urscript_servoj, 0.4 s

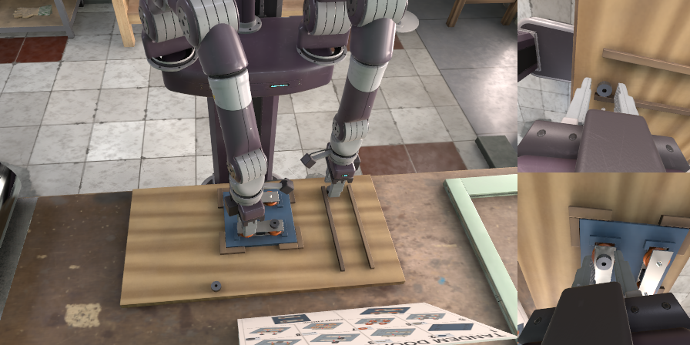R joints -22 39 34 82 0 25 97, 439 -33 63, 0 0 -100, -96 -28 0, 31. L joints 3 25 48 106 7 1 81, 328 201 40, -1 0 -100, 100 2 -1, 36. Torso joints 775. Base. Camera 938 -75 899, -61 8 -79, 10 100 3
servoj([-0.3924, 0.6759, 0.5851, 1.4377, -0.0055, 0.4418, 1.6884]) # right
rq_move(172) # right
servoj([0.0485, 0.4387, 0.8398, 1.8473, 0.1189, 0.0221, 1.4204]) # left
rq_move(156) # left
set_torso([0.775])
set_base([0.000, 0.000, 0.0000])

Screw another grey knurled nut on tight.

servoj([-0.3925, 0.6753, 0.5852, 1.4381, -0.0044, 0.4417, 1.6895]) # right
servoj([0.0513, 0.4392, 0.8828, 1.8074, 0.1303, 0.0131, 1.4017]) # left
set_base([0.000, 0.000, 0.0002])
